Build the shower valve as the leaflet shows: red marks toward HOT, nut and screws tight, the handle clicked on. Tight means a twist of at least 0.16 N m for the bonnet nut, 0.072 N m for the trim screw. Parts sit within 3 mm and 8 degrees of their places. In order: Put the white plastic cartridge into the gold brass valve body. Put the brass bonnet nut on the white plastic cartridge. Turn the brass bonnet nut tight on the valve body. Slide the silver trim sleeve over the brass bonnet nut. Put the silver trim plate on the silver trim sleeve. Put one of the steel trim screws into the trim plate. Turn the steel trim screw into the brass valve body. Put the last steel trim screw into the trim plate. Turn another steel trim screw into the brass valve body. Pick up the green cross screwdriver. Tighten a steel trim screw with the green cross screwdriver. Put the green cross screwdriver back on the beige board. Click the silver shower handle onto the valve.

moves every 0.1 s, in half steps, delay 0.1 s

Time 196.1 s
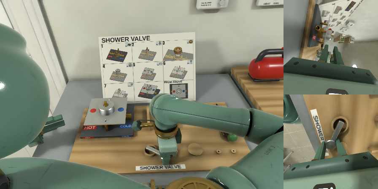C538 R509641349500600500494500600033e577588321 L422622376590501544501400500017e325609299

R481454515500484500500
R465446529500462500500
R453450539500442500500
R447458547500432500500
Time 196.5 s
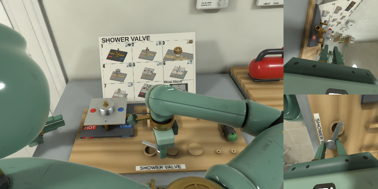C538 R507635351500600500486500599033e573585326 L422622376590501544501400500017e325609299

R443464549500430500500
R441466551502430501500
R440468550502430501500
R440468550503430500500
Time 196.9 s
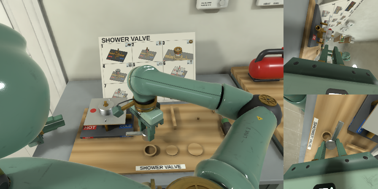C538 R494626362500600499435501576033e561583338 L422622376590501544501400500017e325609299

R441468551503430500500e429508541
R441468551502430501500
R441470551502430501500
R441468551502430501500
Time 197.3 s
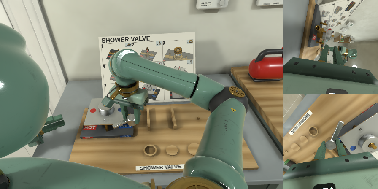C538 R483620371501600500408500540033e546584347 L422622376590501544501400500017e325609299

R441468551502430501500e428484526
R441468551502430501500e429474521
R441470551502432501500e427474517
R441478551502432501500e422484514
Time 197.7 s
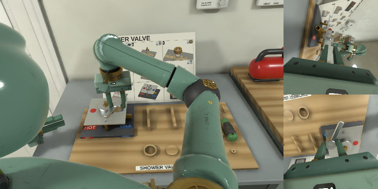C538 R469613383500600500401500483033e531581353 L422622376590501544501400500017e325609299

R445488546502438501500e426494509
R462502534502460501500e446502505
R478512519503482500500e476508499
R494512508e493508500
